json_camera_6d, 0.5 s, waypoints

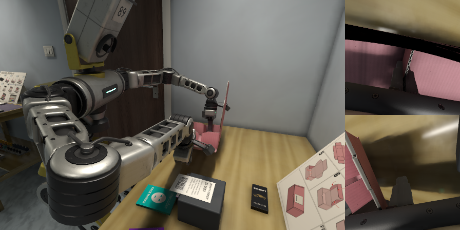R 60 162 635, 18 64 75, -29 76 -58, 0. L 205 91 936, -3 100 8, -35 7 -93, 2. Base. Camera 436, -1 -94 -34
{"right": {"position": [0.060, 0.162, 0.635], "rotation": [0.939, 0.112, -0.325, -0.291, 0.761, -0.579], "gripper": 0.000}, "left": {"position": [0.205, 0.091, 0.936], "rotation": [0.935, 0.055, -0.351, -0.354, 0.070, -0.932], "gripper": 0.002}, "base": [0.000, 0.000, 0.000]}

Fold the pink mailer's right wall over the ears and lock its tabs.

{"right": {"position": [0.070, 0.164, 0.664], "rotation": [0.939, 0.114, -0.324, -0.273, 0.819, -0.504], "gripper": 0.011}, "left": {"position": [0.202, 0.100, 0.933], "rotation": [0.933, 0.085, -0.350, -0.360, 0.257, -0.897], "gripper": 0.000}, "base": [0.000, 0.000, 0.000]}
